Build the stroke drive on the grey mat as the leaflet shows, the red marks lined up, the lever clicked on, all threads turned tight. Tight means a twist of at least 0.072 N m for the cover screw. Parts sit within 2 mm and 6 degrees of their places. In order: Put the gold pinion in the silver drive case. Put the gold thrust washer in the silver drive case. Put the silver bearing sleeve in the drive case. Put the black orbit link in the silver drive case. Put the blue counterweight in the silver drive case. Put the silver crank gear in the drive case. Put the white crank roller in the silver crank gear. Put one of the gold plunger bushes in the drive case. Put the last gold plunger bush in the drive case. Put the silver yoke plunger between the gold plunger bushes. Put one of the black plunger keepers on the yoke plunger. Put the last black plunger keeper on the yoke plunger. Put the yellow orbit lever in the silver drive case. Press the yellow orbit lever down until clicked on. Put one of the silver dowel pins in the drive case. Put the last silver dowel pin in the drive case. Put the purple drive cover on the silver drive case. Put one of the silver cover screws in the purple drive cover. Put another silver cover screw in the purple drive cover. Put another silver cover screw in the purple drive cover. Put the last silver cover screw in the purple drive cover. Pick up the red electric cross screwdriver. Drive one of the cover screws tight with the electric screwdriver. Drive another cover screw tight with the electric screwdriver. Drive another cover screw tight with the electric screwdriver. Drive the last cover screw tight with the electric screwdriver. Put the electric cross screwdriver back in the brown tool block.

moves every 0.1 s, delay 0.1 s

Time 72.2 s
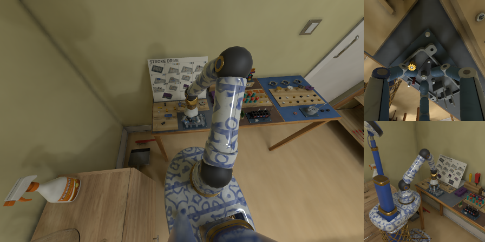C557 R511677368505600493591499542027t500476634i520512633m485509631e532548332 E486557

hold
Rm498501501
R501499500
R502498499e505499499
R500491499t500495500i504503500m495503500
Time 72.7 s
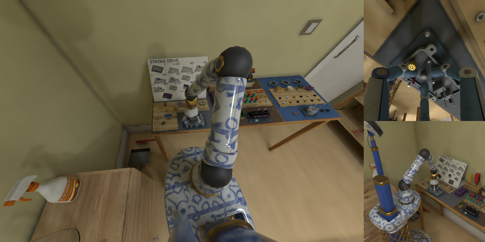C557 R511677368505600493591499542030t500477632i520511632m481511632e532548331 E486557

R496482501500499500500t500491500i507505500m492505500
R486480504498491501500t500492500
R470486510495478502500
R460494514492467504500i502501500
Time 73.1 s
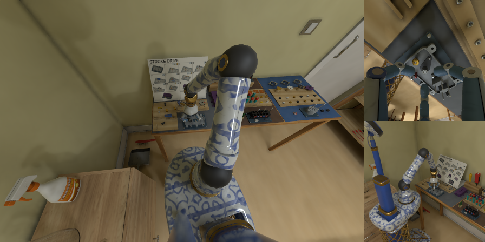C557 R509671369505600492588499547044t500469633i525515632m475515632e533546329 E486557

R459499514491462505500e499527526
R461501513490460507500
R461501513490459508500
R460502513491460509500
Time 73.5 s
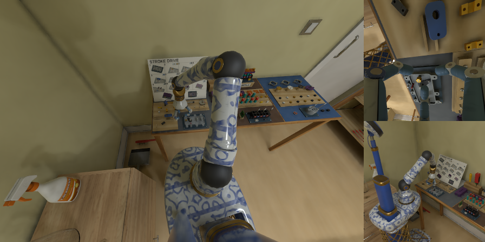C557 R491669374505598482550514586048t500468632i527516633m473516632e532556339 E486557

R459502513491463510500
R465505512493471509500
R475510509496481506500
R486510504498490503500
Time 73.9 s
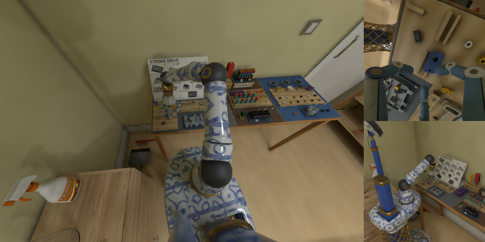C557 R476670379505596472500528596048t500468632i527516633m473516632e525571349 E486557

R494505501
hold
hold
R500505501
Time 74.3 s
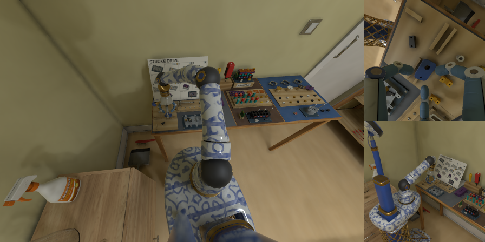C557 R470673380505595469486531594048t500468632i527516633m473516632e522575351 E486557

R500511501500499501500
R500512500e503509504
R501509500
R501506500
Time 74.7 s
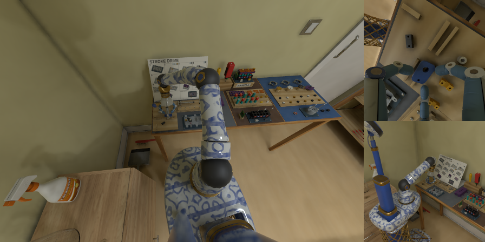C557 R470677380504595469485531594048t500468632i527516633m473516632e522578353 E486557

R500503500t500502500i498498500m502498500
Rt500505500i496498500m504498500
hold
Rt500499500i500500501m501500500
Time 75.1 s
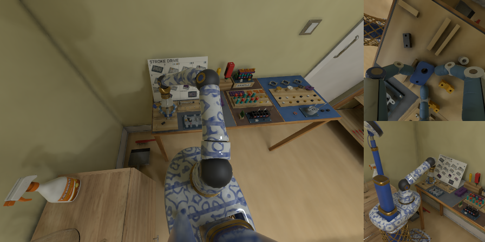C557 R470678381504595470485531594044t500470633i526515632m474515632e522579353 E486557

Rt500499500i497499499m502499499
Rt500502499i494497498m505497498
R500500499t500504498i493496497m507496497
R501496499
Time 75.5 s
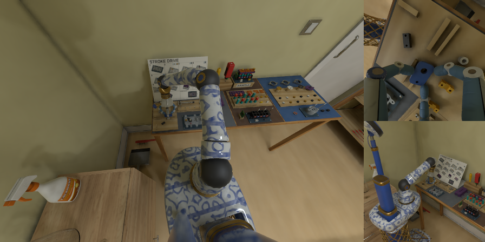C557 R470678381504595470485531594043t500469633i524514632m475514632e522579353 E486557

R502492499502501500500t500505498
R510489496510502501500t500507497i496496498m505494497
R517490494518502502500t500507498m505494498
R519497492520503502500i498496499
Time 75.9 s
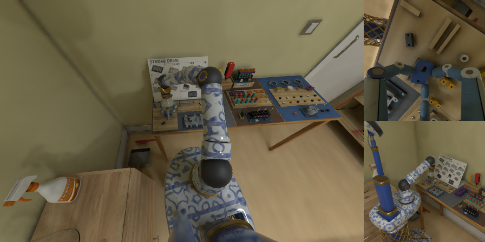C557 R472676380503597476486524596038t500470632i521513631m478515632e525573350 E486557

R515504493517503502500t500503500i496498499m505498499
R508506496510501501500t500503500i496498499
R503504499t500501502i499500503m501500503
Rt500503502i499500503m501500503
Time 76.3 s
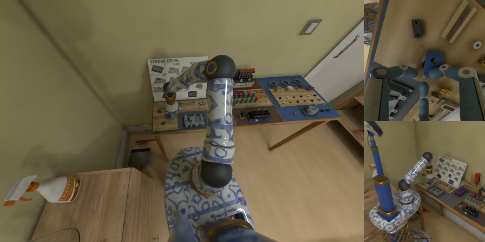C557 R478676378500600500489500599024t500477631i517509629m484509629e528559342 E486557

R500501500t500503502i499500503m501499503
Rt500505500i497499501m503498501
R500500500t500505500i497498501m504498500
Rt500505500i497498501m504498500
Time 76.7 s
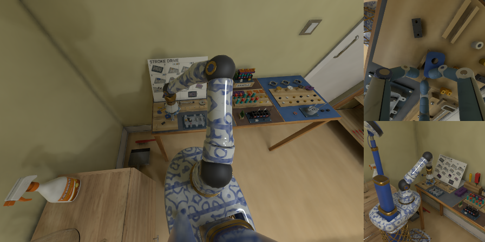C557 R478677378500600500489500599020t500481633i515509632m485508633e528559342 E486557

Rt500504500i497498501m504498500
Rt500504500i496498501m504498500
Rt500504500i496498501m504498500
Rt500504500i496498501m504497500
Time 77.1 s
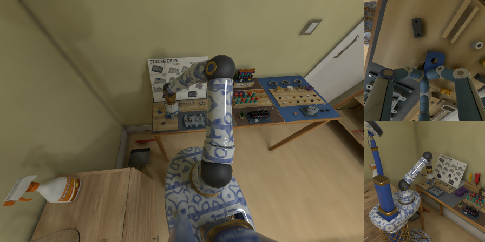C557 R478677378500600500489500599010t500486632i511506632m489506633e528559342 E486557

Rt500504500i496498500m504497500
Rt500500501i501500501m498501500
R499496500500505500500t500492500i509505500m492505499
R498491500500511500500t500485500i516509500m485509498
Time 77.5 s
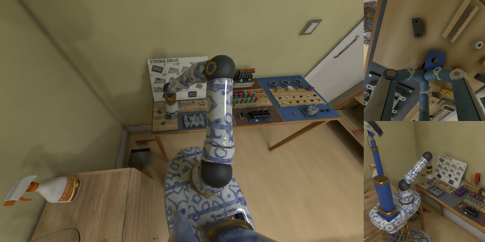C557 R478677378500600500489500599002t500491633i507504632m492504633e528559342 E486557

R497490499500520500500t500482500i517510500m484510500
R497493499500529500500t500484501i515509502m485509502
R495495499500533500500i509505502
R494496499500534500500m495503501
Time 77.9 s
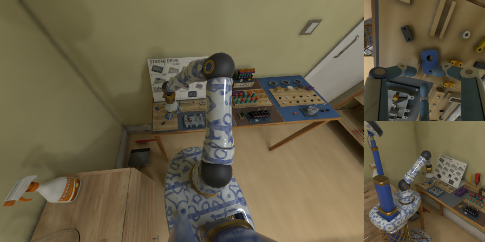C557 R477673378500600500519500598039t500472633i524514633m476514633e525556340 E486557

R491498499501524500500e490498497
R487502498500509500500e493502501
R490503498500502500500
hold
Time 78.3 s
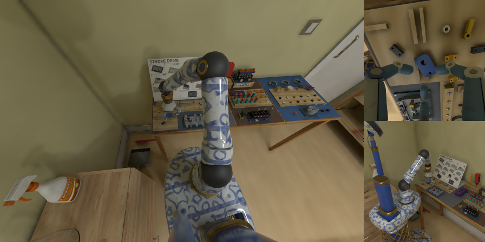C557 R474672378500600500551500586050t500467634i528516634m471517634e520555339 E486557

hold
R501505499500500501500
R500510499
R500511500
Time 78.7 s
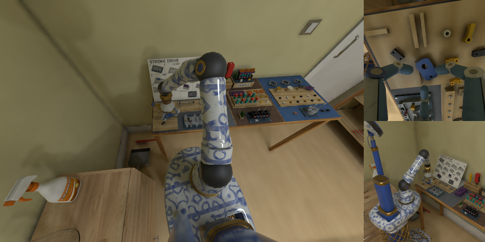C557 R472674377500600500552500586050t500467634i528516634m471517634e519555339 E486557

R500510500
R500506500
R500502500
hold
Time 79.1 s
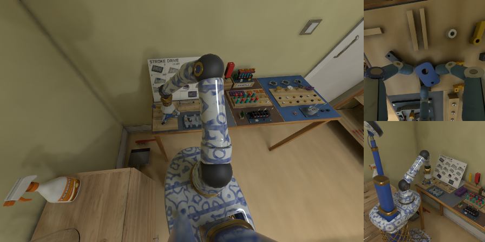C557 R472678377499600500552500586050t500467634i528516634m471517634e518558340 E486557

Rt500503499i498499499m503498499
Rt500505499i496498499m505497499
hold
Rt500498501i501501500m501500500
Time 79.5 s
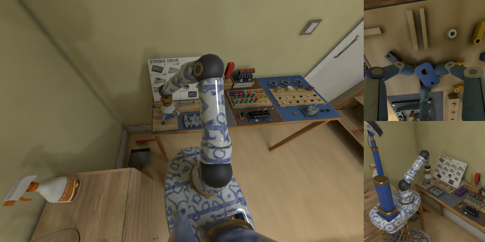C557 R472678377499600500552500586045t500470633i527515634m474515633e518558340 E486557

Rt500499500i499499499m503499499
Rt500502499i495497498m505497497
Rt500504498i493496497m507496496
R500497500t500504498
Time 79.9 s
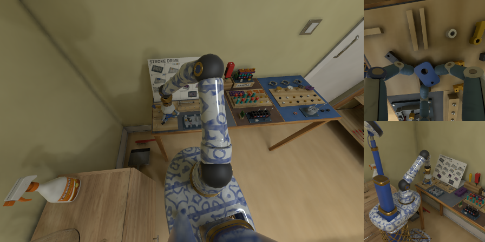C557 R472678377499600500552500586044t500469633i527515633m475514632e518558340 E486557

R501493500t500505497i493497496m507497497
R501491500m506498498
R500492500
Rt500503499i493496496
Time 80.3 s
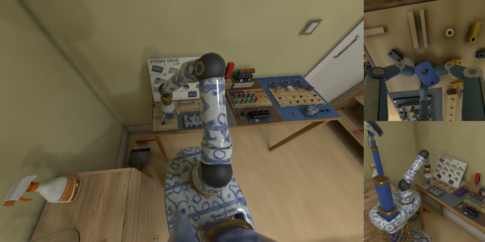C557 R473675377499600500552500586041t500471632i527515633m477512631e518556339 E486557

R499498500m506499498
hold
Rm506500498
R502499499
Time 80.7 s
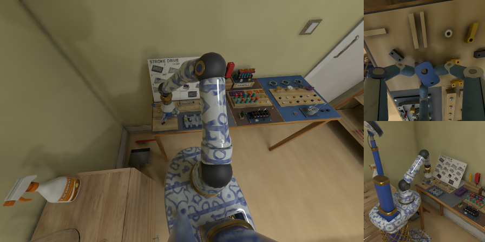C557 R472675377499600500552500586041t500471632i527514632m477512631e519556339 E486557

R509495497500502500500
R519491495500505500500
R533489492500509500500
R544490489500512501500e526481482
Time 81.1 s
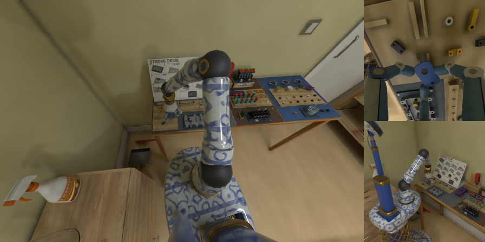C557 R478672375499600500556500583041t500471632i527514632m477513631e521553337 E486557

R555489487500516501500e530479477
R561489485500519500500e528479473
R556493486500516500500e523484477
R546500489500512500500e519490484
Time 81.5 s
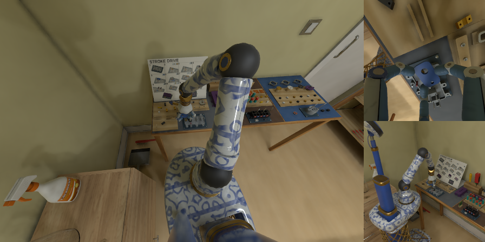C557 R500668370498600501573500569041t500471632i527514632m477513631e533544327 E486557

R529510493
R512517497
R502512499
R500504500
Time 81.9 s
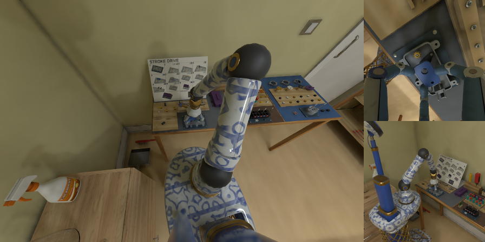C557 R513672367498600502580501560041t500471632i527514632m477513631e538543325 E486557

hold
hold
R500501500500502500500
R500503500500503500500
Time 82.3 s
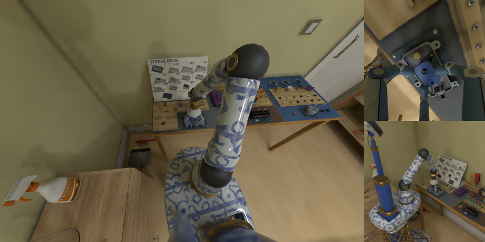C557 R513673367498600502580500560041t500471632i527514632m477513631e538543325 E486557

R500504500t500502499i491497496m506500498
hold
R500502500
R500502500i492497496
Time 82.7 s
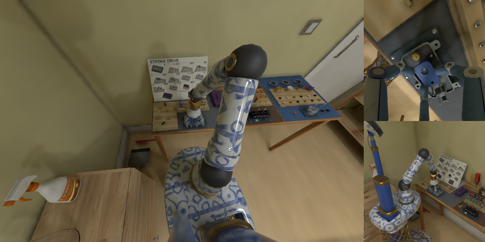C557 R513674367498600501581500558041t500471632i527515632m477513631e537544326 E486557

R500503500
R500504500
R500505500i492496496
R500504500
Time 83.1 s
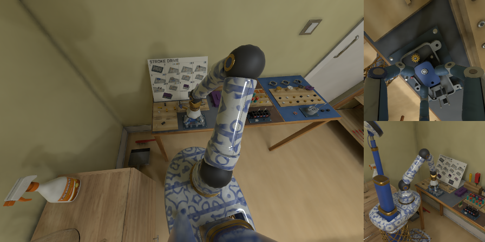C557 R513676367498600501581500558041t500471632i527515632m477513631e537545327 E486557

R500502500
hold
R500500500m506500498
hold
Rt500501500i494497497m505500499
Ri498499499m502500500
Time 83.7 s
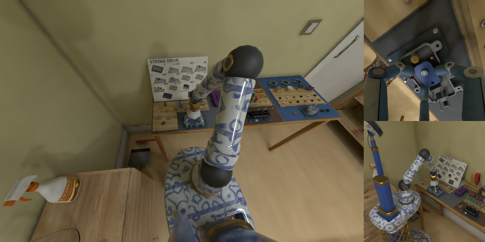C557 R513677367498600501581500558041t500471632i527515632m477513631e537546328 E486557

Rt500499500i501500500m499500500
Rt500499500i501501501
Rt500498500i501501502m498501500
Rt500498500i501501503
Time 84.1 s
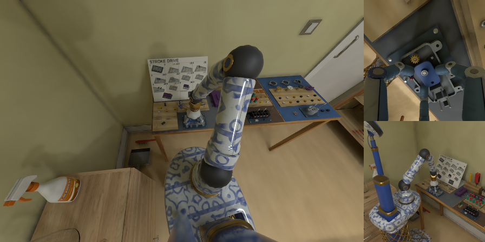C557 R513677367498600502581500558044t500470632i529515633m476513632e537546328 E486557

Rt500498500i501500501
Ri500500499m498502500
R500498500i500500499
R500488500
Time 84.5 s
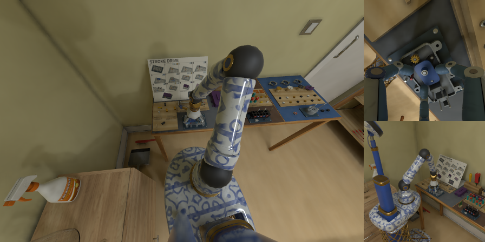C557 R513677367498600502581500558047t500468632i529516634m475514632e537546328 E486557

R500475500t500498502i501501502m497502503
R501461502t500495507i506504509m492505510
R503456509500499501500t500487514i510507513m490506513
R508471531501494506500t500486512i511507510m488507511e524502496
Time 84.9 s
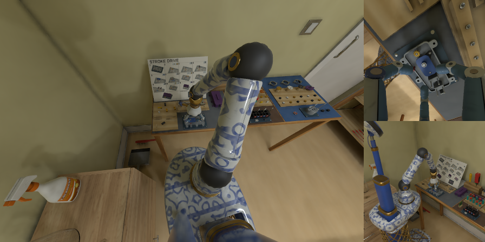C557 R513667368499600502581500558053t500466635i531517636m471517635e538540321 E486557

R514489554501489511500t500490507
R519499566502486515500
R518503565504484516500
R516504558505486514500
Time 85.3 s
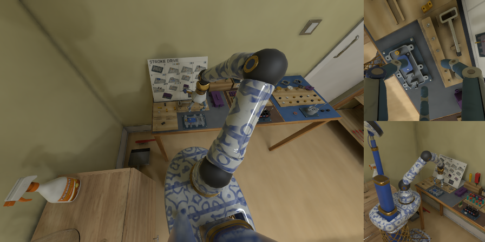C557 R518659388484599502571510570079t500453647i541524646m459524646e552548325 E486557

R514505550504489512500t500499500e527546524
R510509536503493508500e517538519
R506512522503497504500e508526513
R502508511
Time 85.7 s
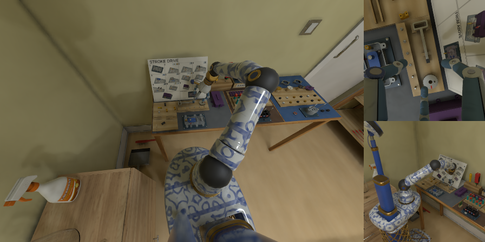C557 R523661409466594502556518581080t500452647i541524646m459524646e563567336 E486557

R500503503501500500500
hold
R500500500
R500501500
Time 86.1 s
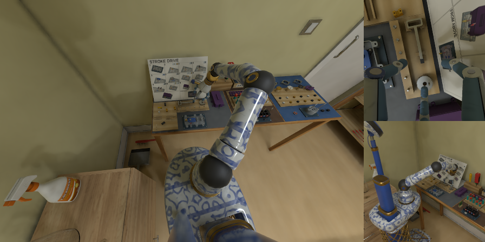C557 R524663412465594503554517582080t500452647i541524646m459524646e564570338 E486557

R500507501
R500514501
R500516500
R500513500
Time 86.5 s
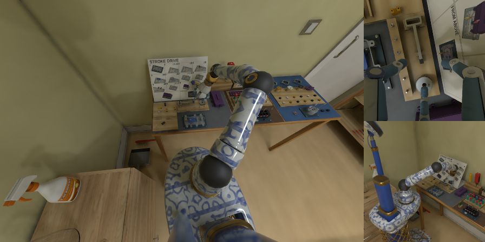C557 R524665413465594503555517582080t500452647i541524646m459524646e564572339 E486557

R500508500
hold
hold
R501500500
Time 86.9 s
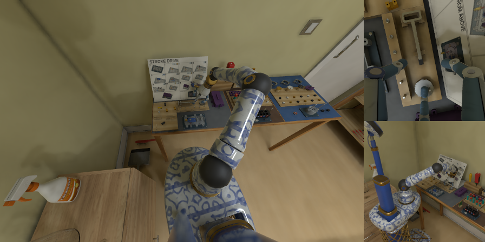C557 R524670413465594503555517582080t500452647i541524646m459524646e564574340 E486557

R502500500
R504500499
R507500498m499501500
R509500498
R510500498m498501500
